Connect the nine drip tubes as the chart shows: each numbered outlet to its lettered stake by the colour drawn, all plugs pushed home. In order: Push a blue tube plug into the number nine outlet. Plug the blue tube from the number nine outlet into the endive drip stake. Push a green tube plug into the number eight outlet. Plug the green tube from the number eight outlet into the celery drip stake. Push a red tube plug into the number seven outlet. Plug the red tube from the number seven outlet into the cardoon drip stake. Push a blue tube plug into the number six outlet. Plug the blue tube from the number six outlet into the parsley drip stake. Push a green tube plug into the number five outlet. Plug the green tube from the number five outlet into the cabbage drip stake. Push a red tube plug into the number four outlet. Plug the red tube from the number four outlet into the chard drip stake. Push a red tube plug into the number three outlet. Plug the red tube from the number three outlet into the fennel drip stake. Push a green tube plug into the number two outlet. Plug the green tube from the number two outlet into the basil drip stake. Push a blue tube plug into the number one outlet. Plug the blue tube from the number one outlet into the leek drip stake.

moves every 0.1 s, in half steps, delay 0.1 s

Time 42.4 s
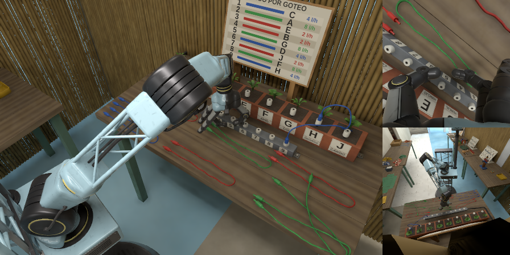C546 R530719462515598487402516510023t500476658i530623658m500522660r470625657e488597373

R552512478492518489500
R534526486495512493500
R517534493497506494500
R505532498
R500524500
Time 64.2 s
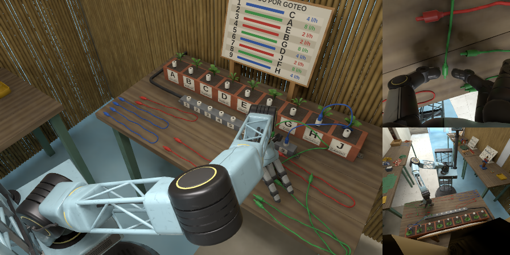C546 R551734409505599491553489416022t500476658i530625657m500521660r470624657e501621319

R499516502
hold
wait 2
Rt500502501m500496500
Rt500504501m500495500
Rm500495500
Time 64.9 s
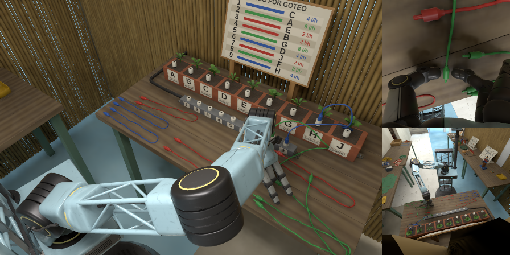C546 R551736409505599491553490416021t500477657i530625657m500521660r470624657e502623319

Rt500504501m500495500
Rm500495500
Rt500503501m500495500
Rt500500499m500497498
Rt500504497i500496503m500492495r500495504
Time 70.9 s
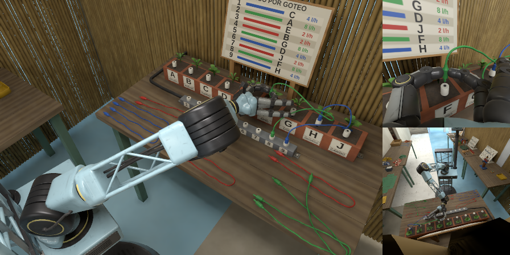C546 R572697486589500545545500411007t500483658i530616664m500512661r470616665e505621368

R498514499i500501499
R500512500
R500512500
R500512500
R498512499
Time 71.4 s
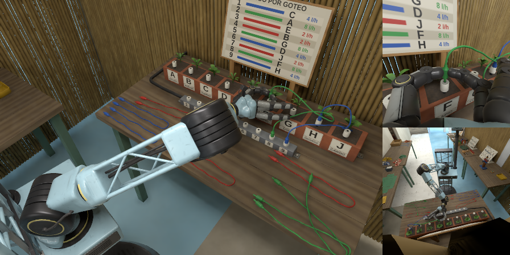C546 R572701485590499544544500410006t500483658i530617663m500512661r470616664e506624369

R498512499
R500516500t500505498i500499501m500492496r500500501
R500516500
R500518500t500506497i500497502m500491495r500498501
R500518500m500490495r500501499
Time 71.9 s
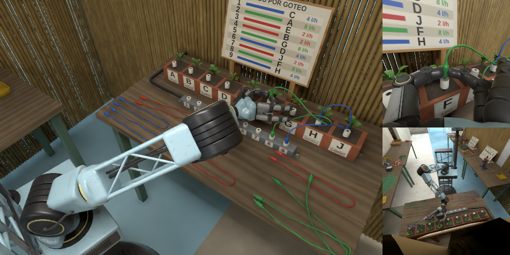C546 R572703485590499544544500410006t500483658i530616664m500512661r470616664e507625369

R500516500t500507496i500497502m500489494
R500512500i500498501r500499501
Ri500498501m500488493r500497502
hold
Rt500508495i500498501m500486492
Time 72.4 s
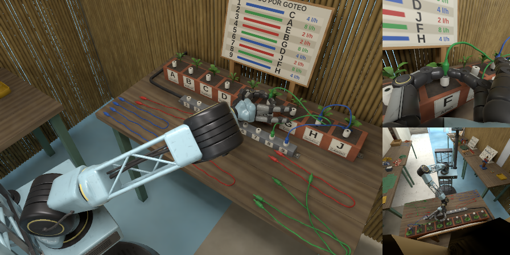C546 R571705485590499544544500410006t500483658i530612667m500512661r470613666e507627370

Rr500499501
R500504500t500506496i500502499m500491494r500502498
R500500500t500500499i500508494m500500498r500508494
Rt500496500i500513490m500506500r500512490
R500498500i500510492m500508500r500512490
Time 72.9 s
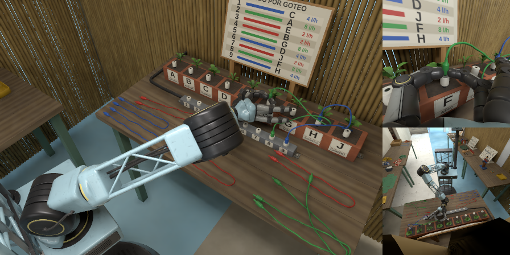C546 R571705485590500544544500410007t500483658i530615664m500513660r470615664e507627370

R500490500t500495500m500508500r500510491
R499482502t500497500i500504497m500504500r500508493
R504484505496498507500t500499500m500501500
R511494506493496517500m500499500
R510498503
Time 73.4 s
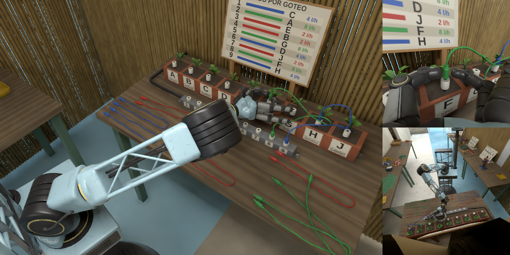C546 R572702486589503545545500411019t500478658i530625656m500520660r470628654e506624369

R502498501497500505500r500499500
Rr500499501
Rr500499501
R501500498
Rr500499501
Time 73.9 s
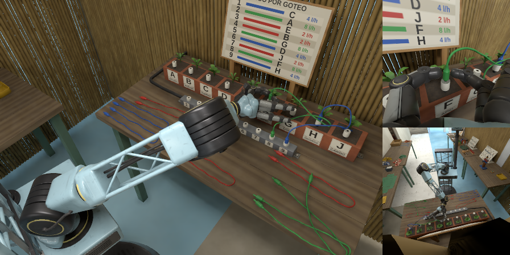C546 R573702486589507546546500411018t500478658i530625656m500519660r470627655e505621368

Rt500503500m500497500r500498502
Rt500505500m500495500
hold
Rt500499500m500499500
Rt500506497i500496503m500490495r500498502
Rt500512492i500493506m500479487r500495505
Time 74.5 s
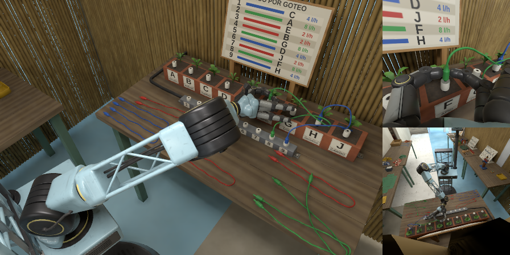C546 R573702486589508545546500411012t500481658i530625656m500517661r470625657e505621368

Rt500518489i500493506m500472481r500492507
Ri500492506r500491507
Rt500517490i500492506m500474483r500492506
Ri500492506m500475485r500492506
Ri500492505r500492505
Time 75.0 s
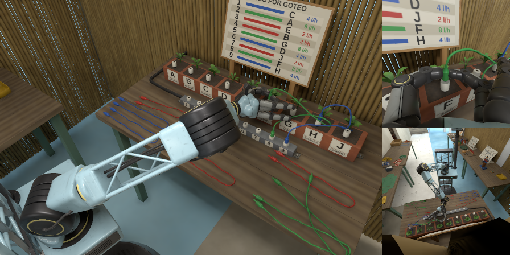C546 R573702486589507545546500411008t500482658i530615664m500513657r470615665e505621368

Rt500518489i500492505r500492505
Ri500492505r500493504
Ri500492505r500493504
R500500500499498502500i500492505m500475485r500493504
R500502500i500493504r500494503
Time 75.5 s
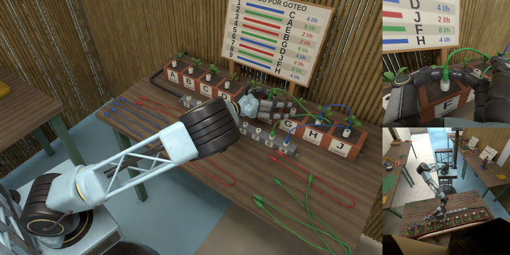C546 R573702486589507545546500411008t500482658i530604672m500513657r470605672e505621368

R498504499
R498506499r500496502
R498510499
R498514499r500496501
R498516499
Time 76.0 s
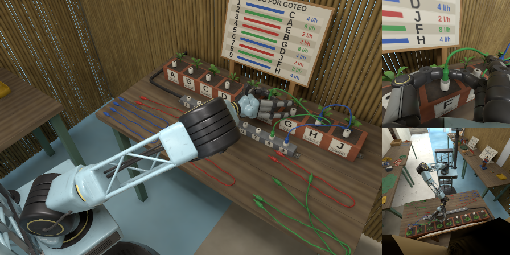C546 R573702486588508546546500411008t500482658i530597676m500513657r470598675e505621367

R498518499
R498520499
R498520499
hold
hold
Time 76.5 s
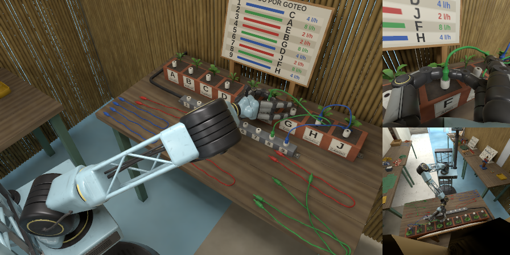C546 R573704486588508546546500411008t500482658i530597676m500513657r470595676e505622368

R498510499t500516490i500502499m500477487r500503499
R498508499t500508495i500513492m500489495r500514493
R498506499t500498499i500517490m500503501r500519490
Rt500494500i500522485m500509502r500522486
R495502497t500494500i500516489m500510502r500519487
R489494494t500494500i500512490m500509502r500513490
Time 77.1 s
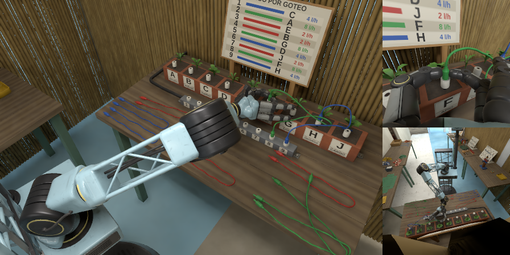C546 R573704486588509546546500411013t500480658i530613666m500516659r470611667e505622367

R479482493499500502500t500498500m500503501r500510492
R468474492499500506500m500499500r500506494
R441462487494500520500i500501499m500498500r500505495e466434475
R418456480490500531500
R401458473489504542500r500503497
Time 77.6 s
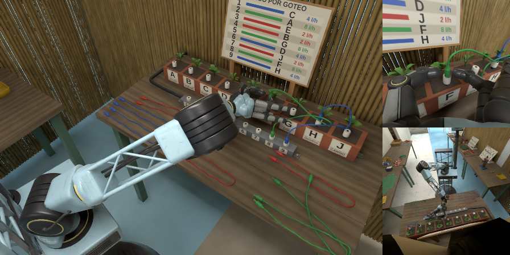C546 R566700484587515546547502412023t500476658i530625657m500522660r470624658e502614364

R398472471491508547500
R394484469494514551500r500502499
R393490467496518550500e430420483
R392498466496520550500r500500499e436434484
R391504463496522550500e441444487
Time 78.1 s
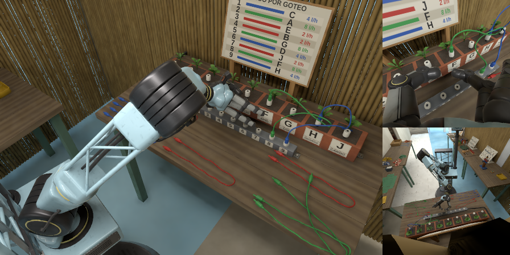C546 R539694476578549538536514408023t500476658i530625657m500522660r470625657e483590358

R387510461499526549500e449454489
R385516457499528549500e460466486
R381524456496530550500r500500501e474478484
R382528454496530550500e489490483
R384534455497532548500r500500501e503502481
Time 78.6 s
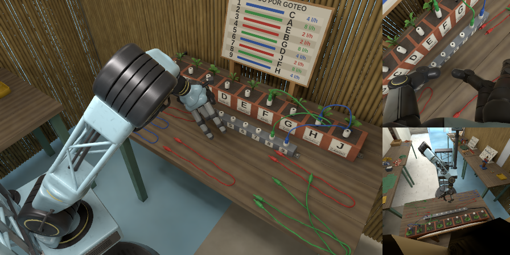C546 R506698464555581521502524403023t500476658i530625657m500521660r470625656e471578353

R388538455497532548500e515512481
R394542458498534546500e525520482
R398546458498536546500e533526485
R408550461497536544500r500501499
R417554465494536542500
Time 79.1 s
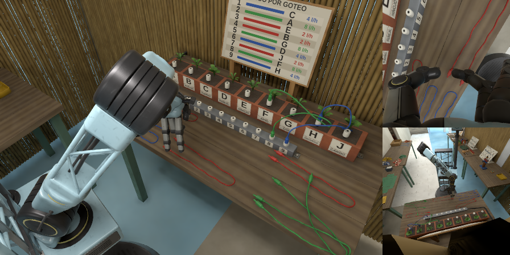C546 R477709453524597509464517408023t500476658i530625657m500521660r470624658e475582349

R431556473493532535500
R449554480492526528500r500502498
R469544486494518520500
R484536492493510512500
R493522496
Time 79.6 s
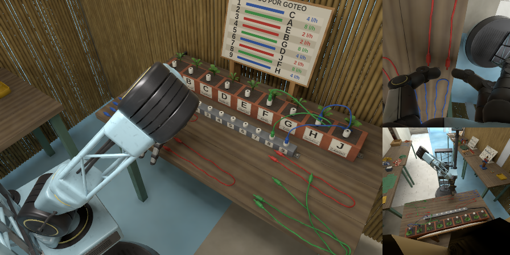C546 R463721447503600501442503418023t500476658i530625657m500521660r470623659e482588352

hold
hold
hold
hold
hold
hold
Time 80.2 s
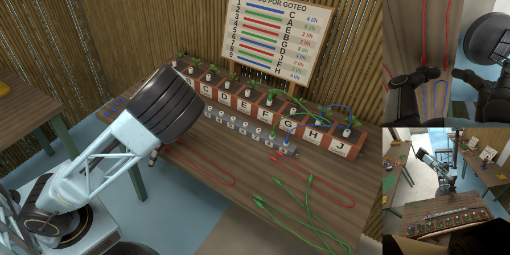C546 R462724446500600500441500419023t500476658i530625657m500521660r470623659e484590354

R499510502502502501500
R499520502502504501500
R499536502500504500500
R499546502500504500500
R499546502
R500536500
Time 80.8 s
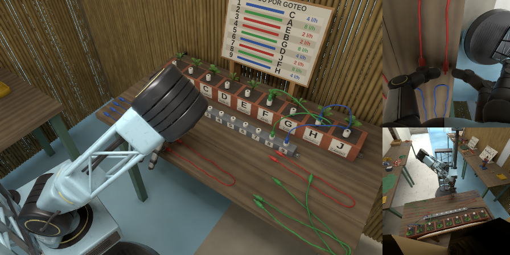C546 R462731447500600500439500421023t500476658i530625657m500521660r470623659e486593357

R500524500e513516509
R500516500
hold
hold
hold
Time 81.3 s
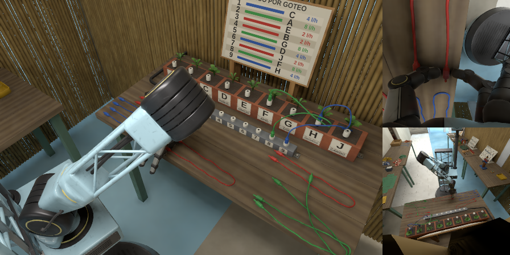C546 R462737447500600500439500421022t500476658i530625657m500521660r470623659e489596360

Rt500502500m500498500r500502498
Rt500505500m500495500
hold
Rt500504500m500495500
Rt500503500m500495500
Rt500503500m500495500
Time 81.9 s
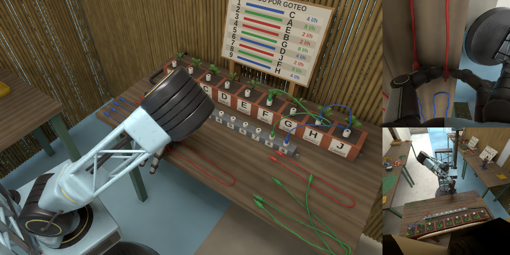C546 R462737447500600500439500421014t500480658i530625657m500517660r470622659e489596360

Rt500499500m500499500
Rt500502498i500497503m500494497r500501499
Rt500506496i500493506m500488493r500497502
Rt500510494m500484490r500493506
Ri500492506m500486492r500492506
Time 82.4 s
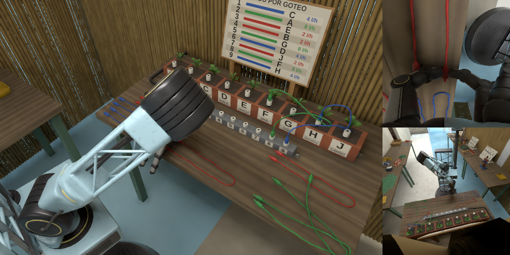C546 R462737447500600500439500421009t500481657i530621660m500513659r470619662e489596360

Rt500511495i500492506m500486493r500494505
Ri500492506r500495504
Ri500492505r500494504
Ri500492505m500485492r500496503
R500498500i500492505r500498501
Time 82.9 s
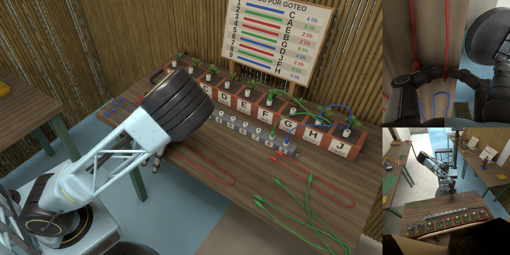C546 R462737447500600500439500421008t500482657i530611668m500513659r470610669e489596360

R503486499499498497500i500492505
R506470501497496492500i500492504
R514458503492490480500
R524452506488484471500
R535452507486480463500i500496502
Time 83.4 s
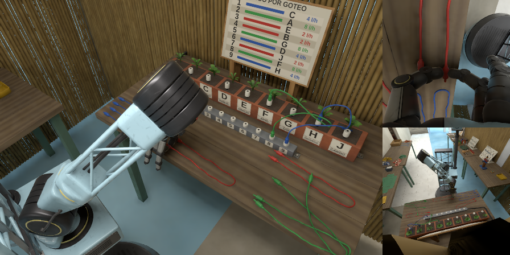C546 R463731447506600498441502419008t500482657i530599675m500513659r470603673e484591361

R544456507486478459500
R553460507488476455500
R561462509490476454500e449466541
R568462509491476452500e459476535
R576464510493476453500e467484532
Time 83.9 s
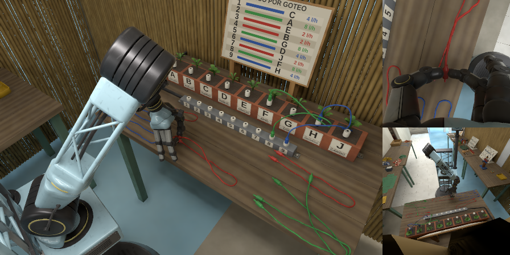C546 R476720449541591492461510408008t500482657i530595676m500513659r470603673e470579372

R584468512495476454500e478490529
R594470511496476452500e491498527
R603474511497474451500e504508522
R608476514498474452500e516518517
R612480514497474453500e528526515
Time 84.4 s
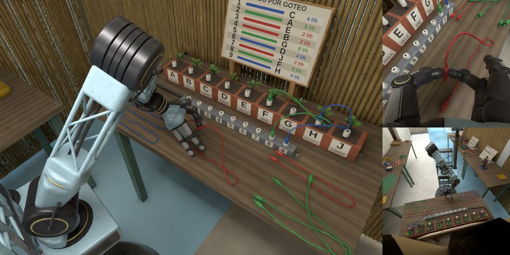C546 R500712452574567501487515402008t500482657i530595677m500513659r470603674e466578378

R617484514497474453500e541536512
R617490514496472455500e550544508
R615496513496470455500
R611502513496468457500
R604508512497470458500
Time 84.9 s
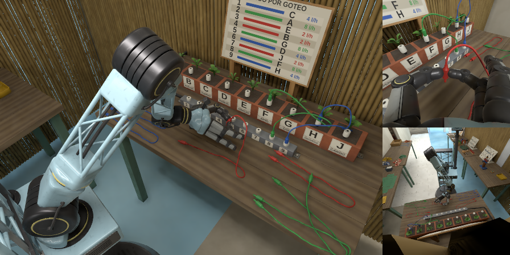C546 R530707456592535519516510402008t500482657i530595677m500513659r470603674e475586380

R595514512500472462500m500483491
R585522511503472465500
R570528509505476473500
R555532506506482480500
R537530506504488488500
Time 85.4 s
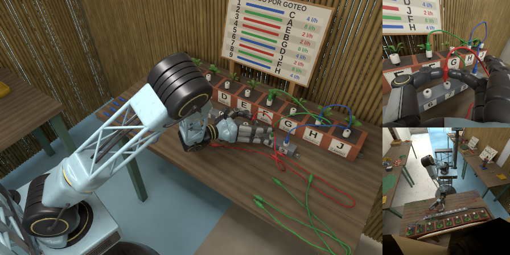C546 R555711460591505542542501409007t500482658i530595677m500512659r470603674e493605379

R520524504501492494500
R508514502
R503506499
hold
hold
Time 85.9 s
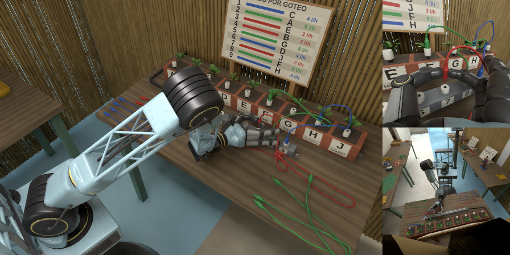C546 R559715461589501546546500411007t500482658i530595677m500512659r470603674e496610380

hold
hold
hold
R500504500501500498500t500513493i500501499m500481489
R498508499t500517490m500475484
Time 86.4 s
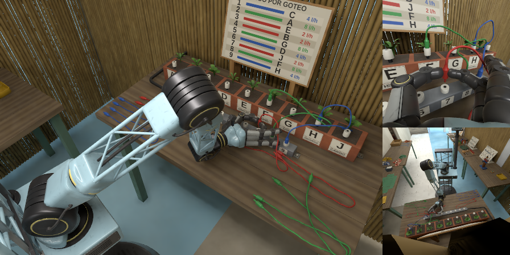C546 R559715461589501546546500411007t500482658i530595677m500512659r470603674e496610380

R499512497t500518489m500474483
R499510497m500474483
R500510500t500518489i500499500m500474483
R500512500
R500512500
